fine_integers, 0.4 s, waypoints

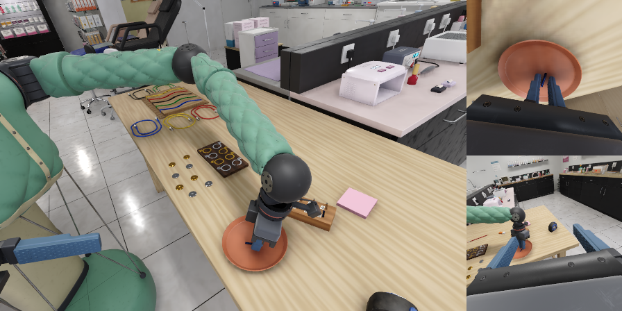R 691 -365 301, 89 40 -22, 43 -90 8, 110. L 829 -104 21, -29 3 -96, -10 -99 0, 16. Camera 865 -446 511, -16 80 -57, 99 13 -10
69087,-36522,30087,-22296,-5746,-18052,11000,82853,-10443,2091,-30884,1559,4522,1568

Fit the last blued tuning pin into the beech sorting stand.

69081,-36511,30093,-22299,-5761,-18063,11000,82861,-10461,1808,-30890,1558,4521,0
